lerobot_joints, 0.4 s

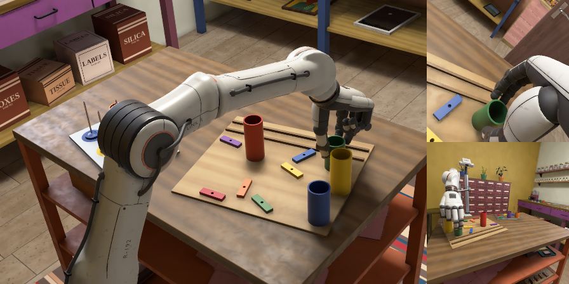R joints 12 20 85 -8 46 -19, 738 -119 78, -1 0 -100, 99 -12 -1, 54, tips 21 29 177, 33 104 178, 9 104 178, -14 57 93, -30 56 84. Torso joints 351. Base. Camera -312 -599 902, 64 51 -57, 57 -82 -10
{"j1.pos": 11.9, "j2.pos": 19.7, "j3.pos": 84.8, "j4.pos": -7.9, "j5.pos": 45.7, "j6.pos": -19.5, "grip.pos": 40, "thumb_x.pos": 21.2, "thumb_y.pos": 28.6, "thumb_z.pos": 176.6, "index_x.pos": 33.5, "index_y.pos": 103.6, "index_z.pos": 177.7, "middle_x.pos": 9.3, "middle_y.pos": 103.9, "middle_z.pos": 177.9, "ring_x.pos": -14.1, "ring_y.pos": 57.4, "ring_z.pos": 93.4, "little_x.pos": -30.2, "little_y.pos": 55.6, "little_z.pos": 84.3, "t1.pos": 350.8, "forward.pos": 0.0, "left.pos": 0.0, "turn_left.pos": 0.0}

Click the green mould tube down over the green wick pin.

{"j1.pos": 11.9, "j2.pos": 19.7, "j3.pos": 84.9, "j4.pos": -7.8, "j5.pos": 45.5, "j6.pos": -19.5, "grip.pos": 34, "thumb_x.pos": 21.2, "thumb_y.pos": 33.6, "thumb_z.pos": 176.6, "index_x.pos": 33.5, "index_y.pos": 99.6, "index_z.pos": 177.7, "middle_x.pos": 9.3, "middle_y.pos": 98.9, "middle_z.pos": 177.9, "ring_x.pos": -14.1, "ring_y.pos": 57.5, "ring_z.pos": 93.4, "little_x.pos": -29.9, "little_y.pos": 55.5, "little_z.pos": 84.3, "t1.pos": 350.7, "forward.pos": -0.1, "left.pos": 0.1, "turn_left.pos": 0.0}
